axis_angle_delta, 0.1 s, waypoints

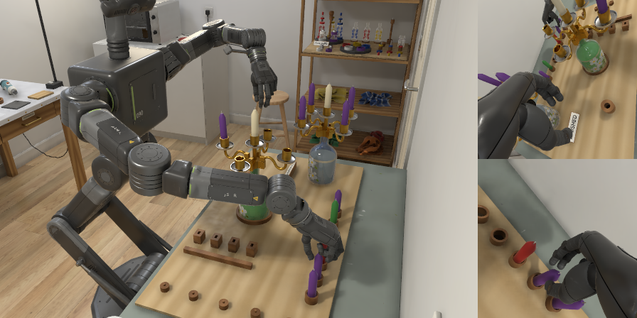R 701 -240 864, -1 1 -100, 94 34 0, 25, tips 15 27 125, 24 66 126, 6 68 125, -10 40 66, -22 39 59. L 378 257 1056, 0 0 -100, -64 77 0, 45, tips 15 -16 124, 24 -76 125, 6 -77 125, -10 -40 66, -22 -39 59. Base. Camera 805 -1046 1571, -32 82 -48, 93 36 -2

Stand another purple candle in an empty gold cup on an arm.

right position: 0.0 0.0 -1.1; rotation: -0.58 -0.56 0.59 0.9; gripper: 1.8; thumb: 0.0 0.4 0.0; index: 0.0 -0.5 0.0; middle: 0.0 -0.4 0.0; ring: 0.0 0.0 0.0; little: 0.0 0.0 -0.1
left position: -0.1 0.1 0.0; rotation: -0.27 -0.10 -0.96 0.5; gripper: 4.5; thumb: 0.0 0.0 0.0; index: 0.0 0.0 0.0; middle: 0.0 0.0 0.0; ring: 0.0 0.0 -0.1; little: 0.1 0.0 0.0
base: 0.0 0.1 0.0
